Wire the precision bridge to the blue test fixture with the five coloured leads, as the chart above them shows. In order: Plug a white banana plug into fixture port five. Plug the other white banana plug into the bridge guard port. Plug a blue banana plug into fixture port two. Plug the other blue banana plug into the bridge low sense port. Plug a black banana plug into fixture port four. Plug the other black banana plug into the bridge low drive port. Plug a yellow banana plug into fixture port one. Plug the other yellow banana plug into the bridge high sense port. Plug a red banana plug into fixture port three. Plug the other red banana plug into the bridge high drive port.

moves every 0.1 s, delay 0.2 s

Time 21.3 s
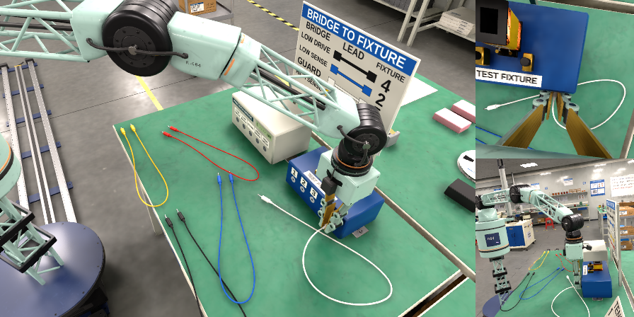C545 R565694381499600499550500413011e457564395

R501500501
R500500500
R499499500
R499499500
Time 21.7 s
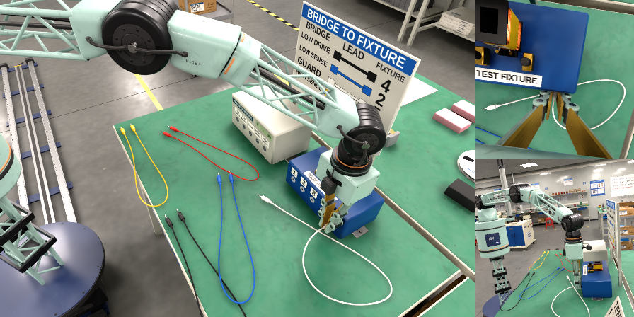C545 R565694381500600499550499413011e457562395

hold
hold
R499499500501499500516
hold
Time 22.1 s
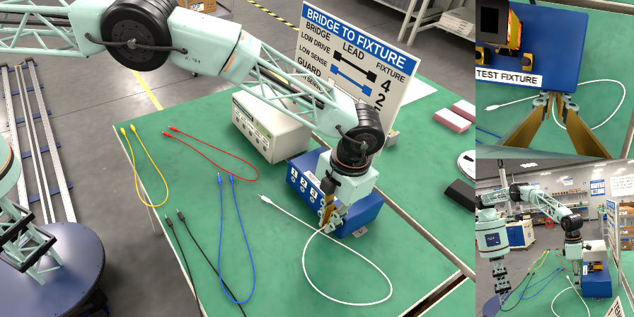C545 R565694381500600499550499413011e457561395

hold
hold
hold
hold
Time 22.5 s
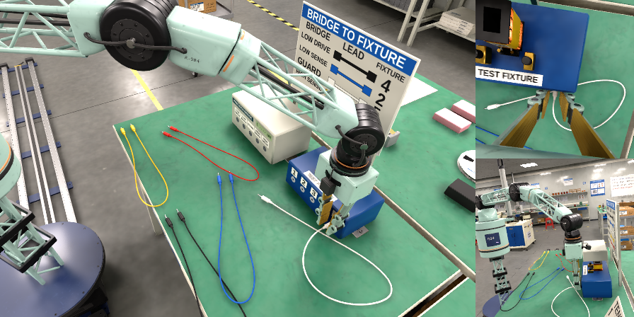C545 R564694381500600500550500414027e457561395

R499496500
R498488499
R492478496
R483471490
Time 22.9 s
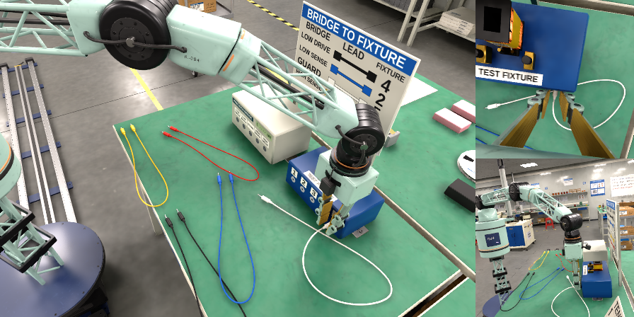C545 R564692381500600500550500414027e457558394

R474473487500499500500
R466482488500496501500
R464492495500489502500
R469496505500479502500
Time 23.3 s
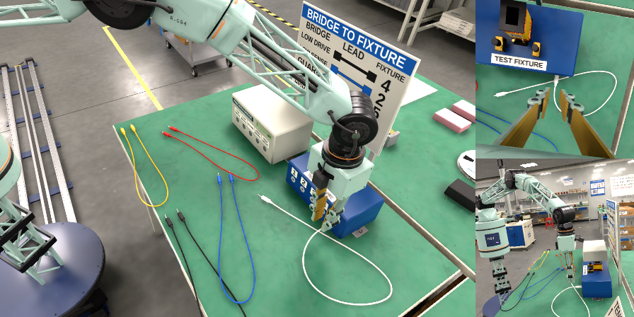C545 R554682376502600500552499415027e454535391

R475498514500471502500
R480500519500469502500
R482500521500468502500
R484500523500469502500
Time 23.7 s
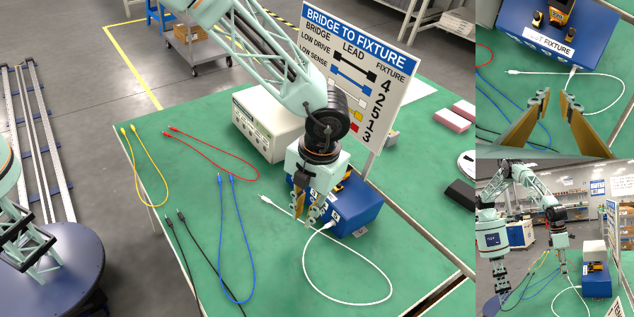C545 R543681380502600500579499439027e451522393

R485500523500469502500
R485501523500469501500
R485500523500470501500
R485500524500470501500
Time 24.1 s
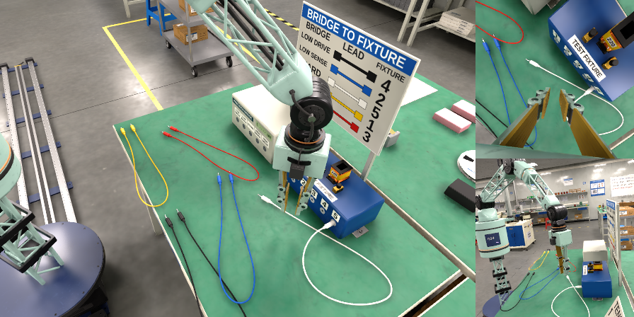C545 R536681390501600500598499481027e450516399

R486502523500469501500
R485501522500469501500
R485501523500469501500
R485502523500470501500
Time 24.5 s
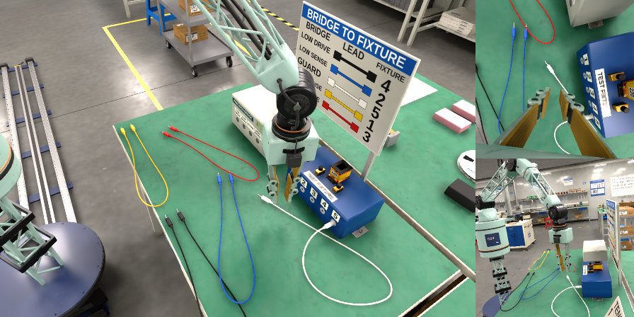C545 R530682399501600499597499526027e448511405

R486504523500470501500
R486504523501470501500
R486507523501474501500
R487511520500482501500
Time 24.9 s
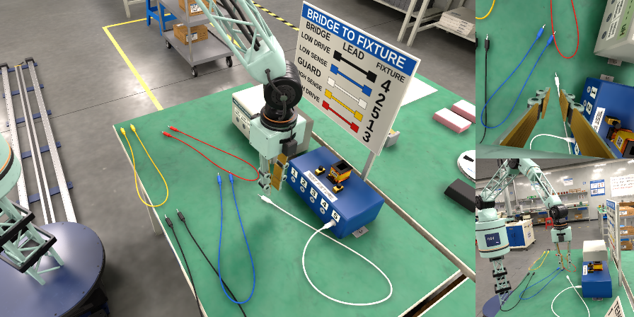C545 R524683409501600499576500565027e447508411

R490512515500490501500
R495510508
R498505501
R500502500
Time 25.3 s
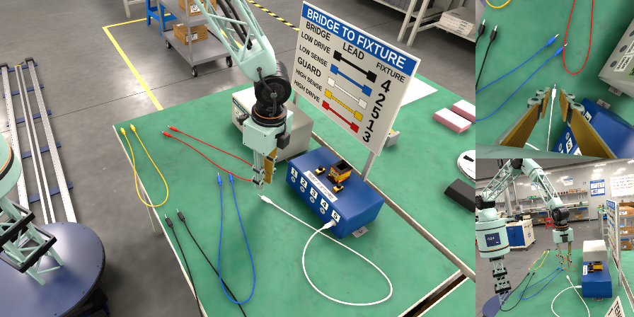C545 R520687415500600499562500578027e448509416

hold
R500500500
hold
R501503499
R504508496
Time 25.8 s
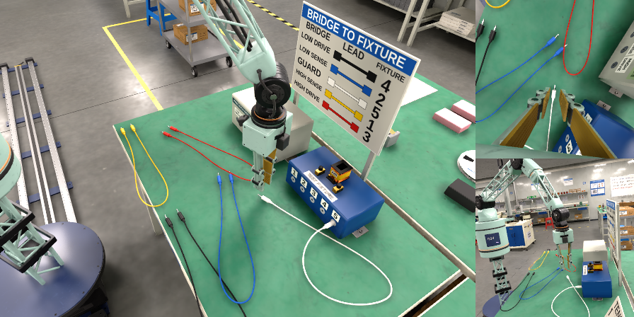C545 R520688415500600500563500578027e448509416

R507516493
R511524491
R511527491
R508527494
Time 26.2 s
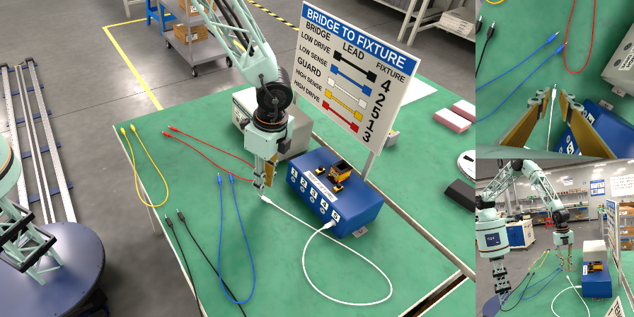C545 R522692413500600500563501578027e450516414

R504520497
R501512499500499498500
R501505500
R500502500500500499500
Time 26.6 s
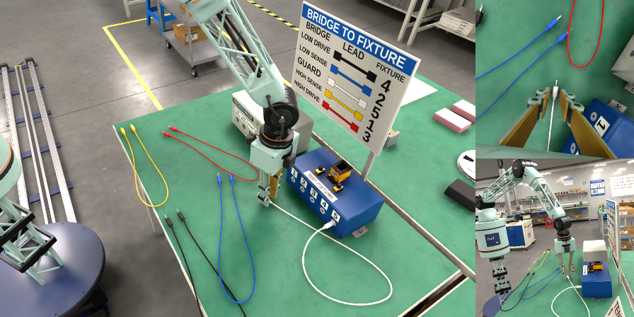C545 R525702411499600500563501578027e453525412

hold
hold
R500500500500500500472
hold
hold
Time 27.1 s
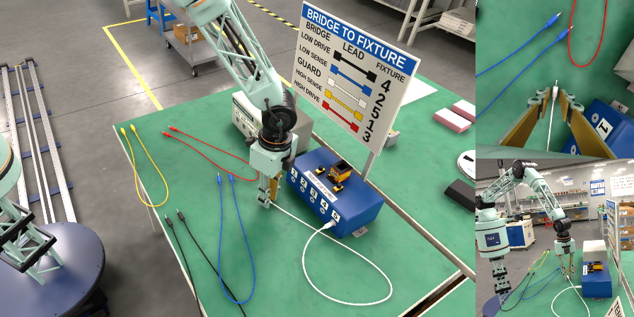C545 R525703411500600500562500578027e453525412

hold
hold
hold
hold
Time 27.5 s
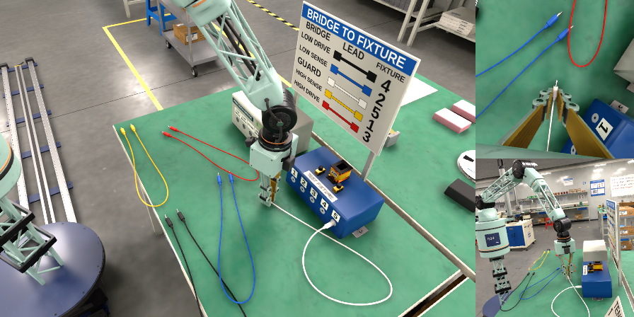C545 R525703411500600500562500578011e453525412

hold
R500491500
R499480501500501500500
R497467505500507500500
R494462511500515500500
R490468520500523501500
R486478528500529502500
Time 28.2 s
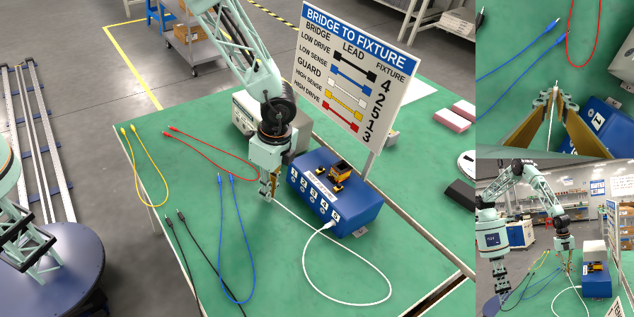C545 R524694412502600500568499574011e450514414

R483490533500532502500
R482495535501532502500
R482498534501532501500
R481500535501532501500
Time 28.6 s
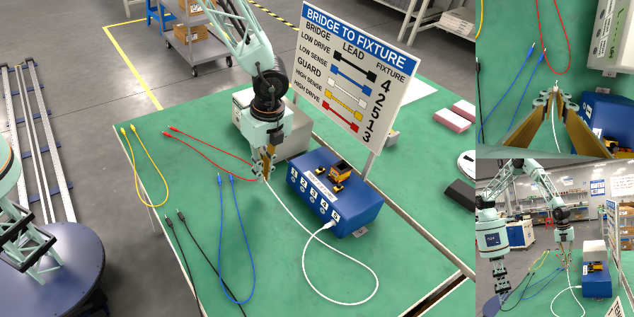C545 R518686424501600499592499539011e446505423

R481501535501532501500
R482500535501532501500
R482501534501532501500
R482501535501532501500
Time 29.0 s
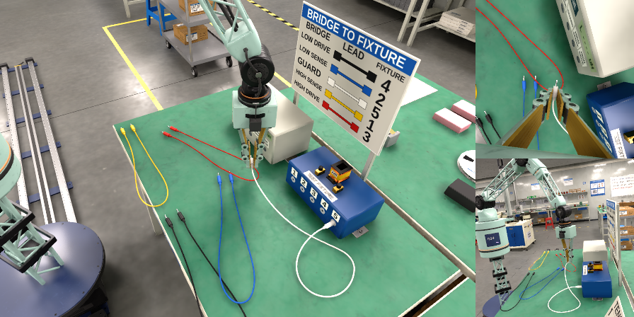C545 R510685439501600500600499493011e444502433

R481501535500532501500
R482500535500532501500
R482501535501532501500
R484502535501531500500
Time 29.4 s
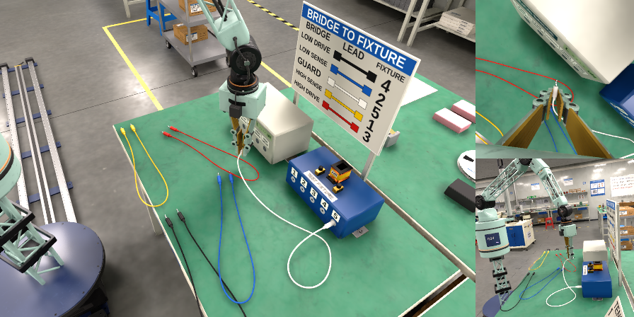C545 R502686453501600499586499448011e441500444

R489507537501528500500
R496511538501522501500
R507515530501512501500
R514516520
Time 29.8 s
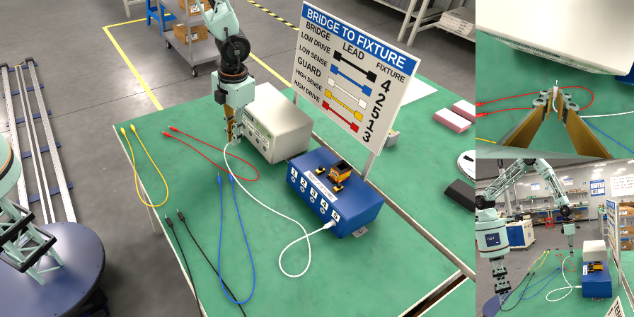C545 R496688468501600499556499417011e439501455

R513512510
R508507505
R504502502
R502500500
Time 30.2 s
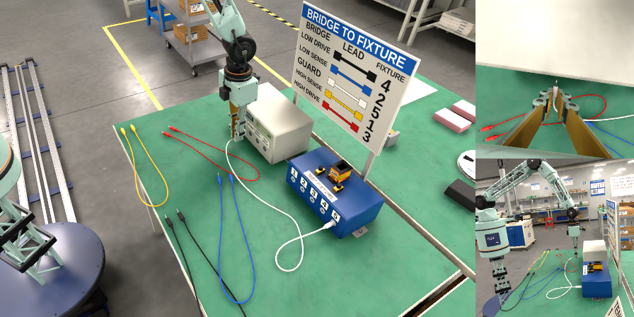C545 R501693476499600499551500414011e441509458

R501500500500501500500
R500500500500501500500
R500500500
hold
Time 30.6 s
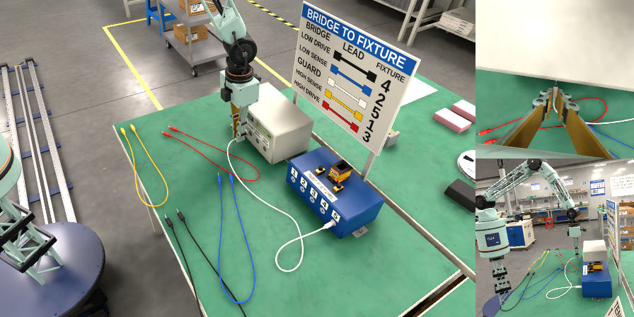C545 R501693476500600500550500413011e441509458

hold
R503500501
R506500503
R507500503
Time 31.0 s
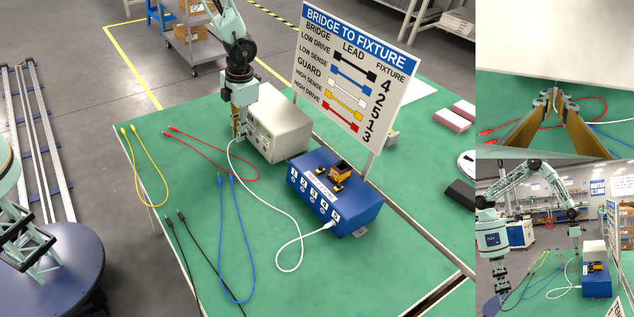C545 R502693476500600500550500413011e442509458

R507500504
R508500504
R509500505
R511500506
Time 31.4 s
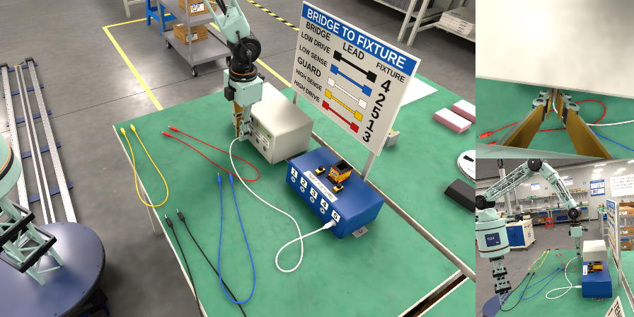C545 R504694478499600500550500414011e442511459

R511500506
R509500505
R509500504
hold
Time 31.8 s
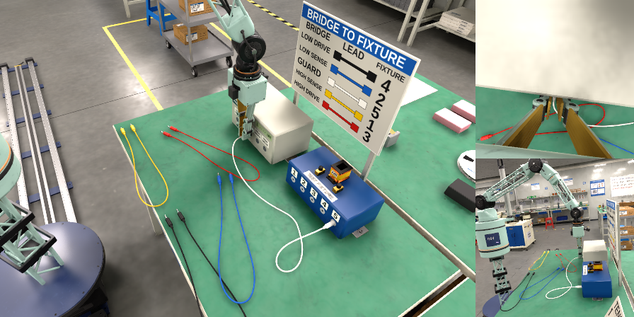C545 R507693479499600500550500414011e443513460

hold
R503500501
R501500500
R500500500
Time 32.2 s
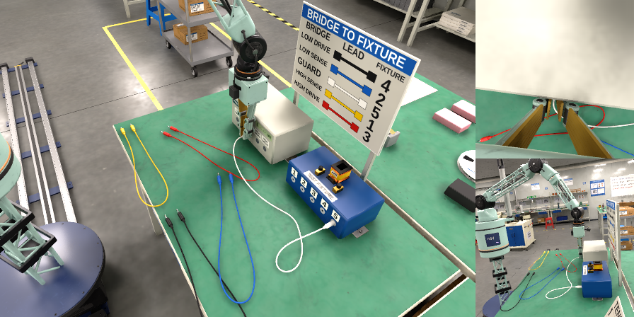C545 R507693480499600500550500414011e443513460

R499499499
hold
hold
R499499499500500500516
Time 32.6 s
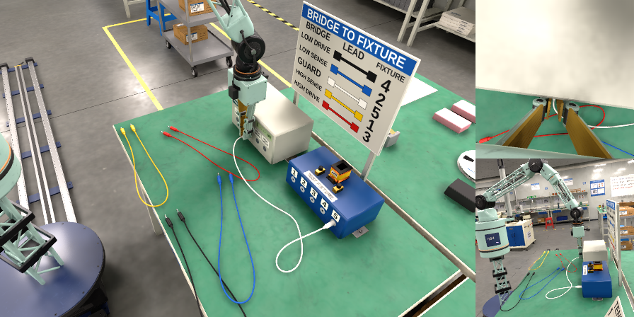C545 R507694480500600500550500414011e443512460

hold
hold
hold
R500500500
hold
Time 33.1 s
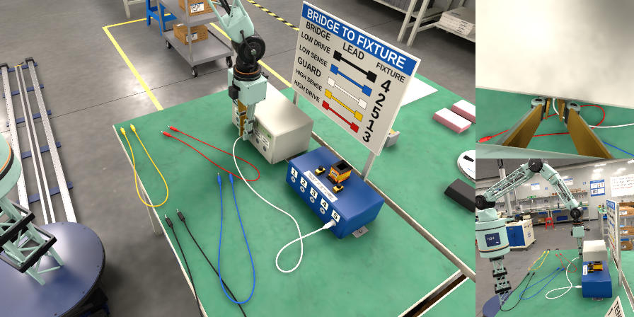C545 R507693479500600500550500414027e442512459

R499495500
R498486499
R494478493
R488476482
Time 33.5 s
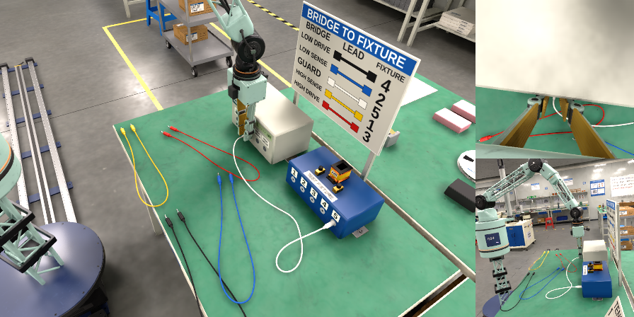C545 R507691479500600500550500414027e442510459

R485479474500493500500
R483488469500482501500
R483496469499474501500
R484500469499470501500
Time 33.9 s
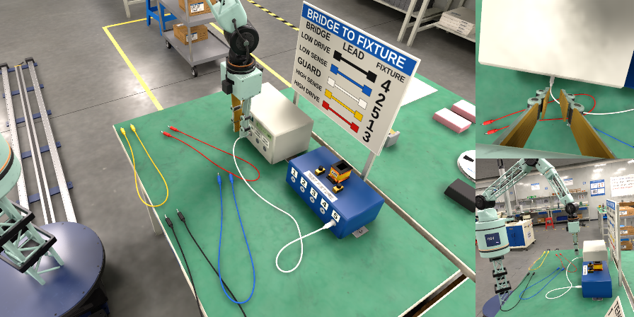C545 R501683470502600501560500420027e439499453

R484498470499469501500
R484499470499468501500
R484501471499469502500
R484501471499469501500
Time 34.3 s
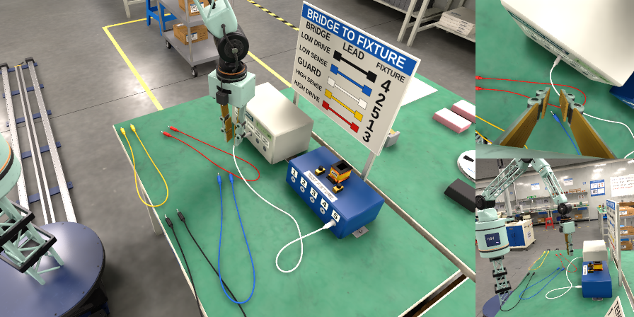C545 R495682457501600501589499454027e438494445

R484501471499469501500
R483503470499468501500
R485507473499473501500
R488511476499481501500
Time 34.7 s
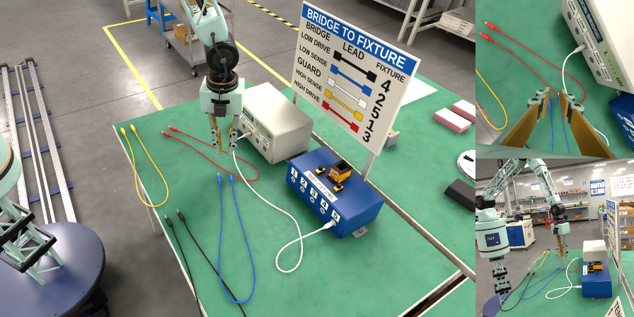C545 R488683445501600501600499499027e438491437

R491512483499489501500
R495510491
R498506497500499500500
hold
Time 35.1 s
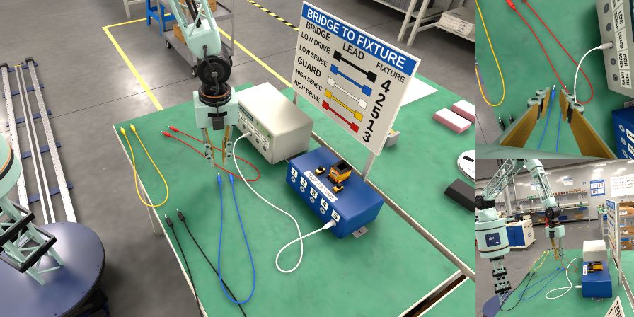C545 R484688437500600500598500518027e440493432

hold
hold
hold
R501505497
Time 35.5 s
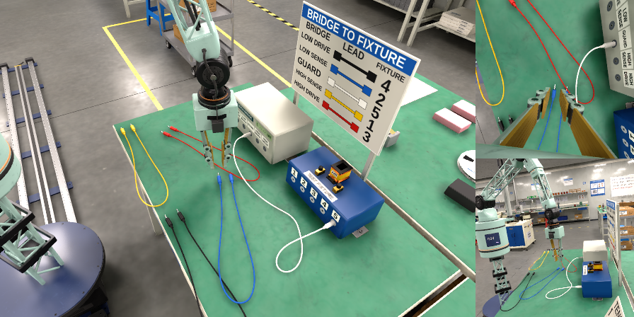C545 R484688437500600501598500518027e440494431

R501512493
R502521488
R502526486
R502527488
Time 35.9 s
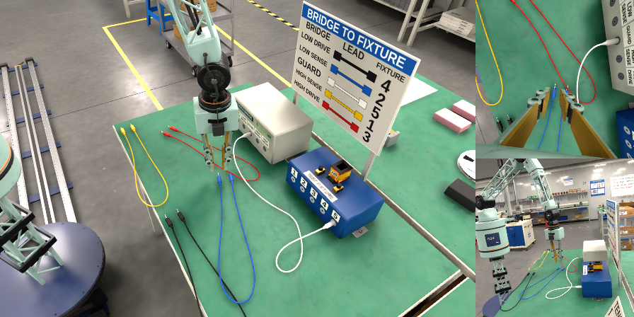C545 R485692434500600500598500518027e442498430

R501523492
R500516497
R500509499
R500503500499500500500
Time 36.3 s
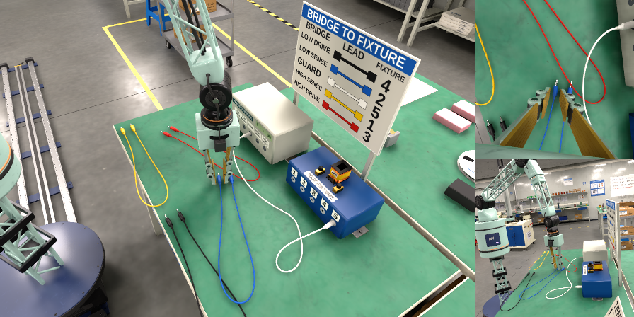C545 R485702431500600501598500518027e446506427

hold
hold
R500500500500500499472
hold
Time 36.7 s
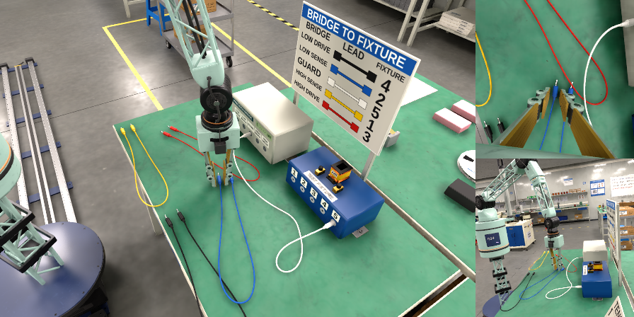C545 R485703431500600500598500518027e447507428

R500500500500500500500
hold
hold
hold
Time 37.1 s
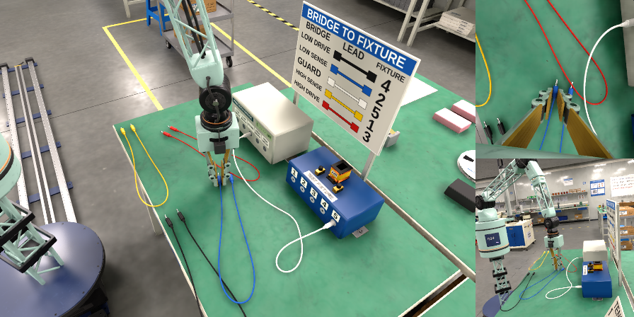C545 R485703431500600500598500518012e447507428

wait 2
R500491500
R501480500500501500500
R504467498500507500500
R510462493500514501500
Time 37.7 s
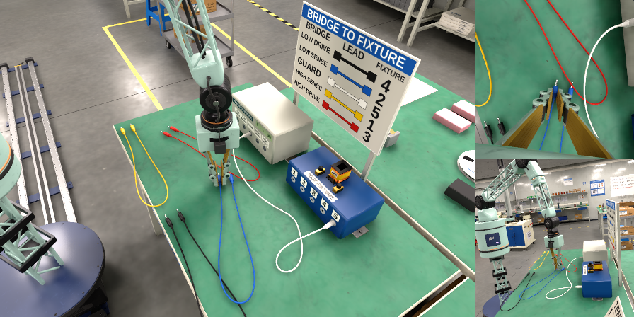C545 R485701431500600500598500518011e445503427

R523467485500522501500
R535478479500528501500
R543491474500531501500
R545497473500532500500
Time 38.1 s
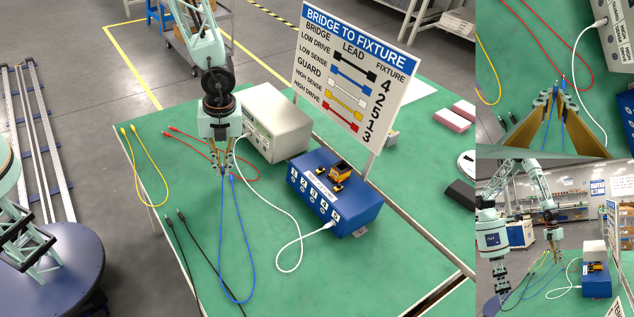C545 R492687427501600500600499494011e442495423

R545500472500532499500
R545502472499532498500
R545503473499532498500
R546504474499531497500
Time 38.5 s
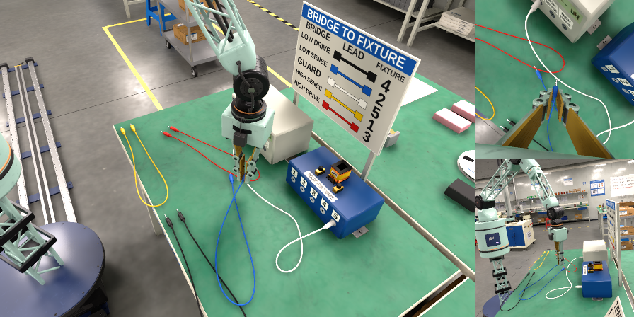C545 R510685416498600501586502450011e446504414

R547508480499528497500
R546513487499523498500
R539517497499514498500
R528517505
